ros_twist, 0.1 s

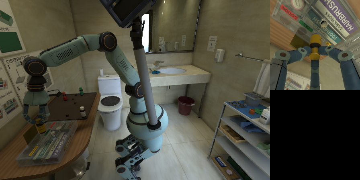R 462 291 153, 19 10 -98, -17 98 7, 18, tips 0 -17 146, 14 8 146, -15 9 146. Base. Camera 72 838 516, -11 -90 -41, -99 13 -2

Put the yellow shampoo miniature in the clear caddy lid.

twist: {linear: {x: 0.093, y: 0.198, z: 0.010}, angular: {x: -0.07, y: 0.00, z: 0.24}}
gripper: {position: 0.003}
thumb: {thumb_x: 0.000, thumb_y: 0.000, thumb_z: 0.000}
index: {index_x: 0.000, index_y: 0.000, index_z: 0.000}
middle: {middle_x: 0.000, middle_y: 0.000, middle_z: 0.000}
cmd_vel: {linear: {x: 0.000, y: 0.000}, angular: {z: 0.00}}
